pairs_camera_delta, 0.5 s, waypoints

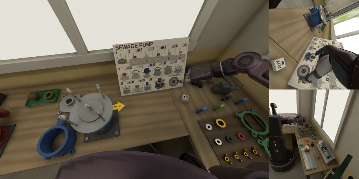R 279 -43 495, -3 17 99, -100 5 -4, 54, tips 13 -6 104, 13 84 105, 5 37 63, -8 34 56, -18 33 50. Base. Camera 539, 0 -56 -83

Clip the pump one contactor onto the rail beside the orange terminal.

position x=+63 y=-94 z=+24 rotation rx=-2.2 ry=+19.3 rz=+29.2 grip=-1 thumb thumb_x=+0 thumb_y=+0 thumb_z=+0 index index_x=+0 index_y=+0 index_z=+0 middle middle_x=+0 middle_y=+0 middle_z=+0 little little_x=+0 little_y=+0 little_z=+0 | base forward=+0 left=+0 turn_left=+0.0
